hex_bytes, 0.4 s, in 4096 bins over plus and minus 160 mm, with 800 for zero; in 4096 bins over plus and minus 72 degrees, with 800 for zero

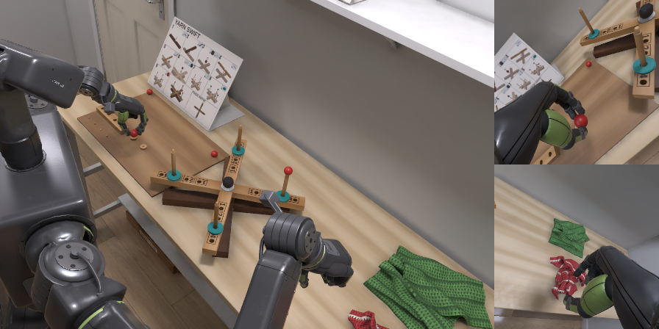R 200 704 458, -1 100 0, 91 1 42, 22, tips 15 21 124, 15 73 125, 7 44 74, -9 40 66, -21 39 59. L -278 857 1054, -2 100 1, -86 -1 -52, 17, tips 14 -30 124, 24 -62 126, 6 -62 125, -10 -42 56, -22 -42 51. Base. Camera 1023, 6 67 74, 100 -9 0

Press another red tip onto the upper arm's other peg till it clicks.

7FB7FD801800800800C638008008008008008008008008008008008008008008009EF7534A38047F599EF80800800800800800800800800800800800800800800800800800800
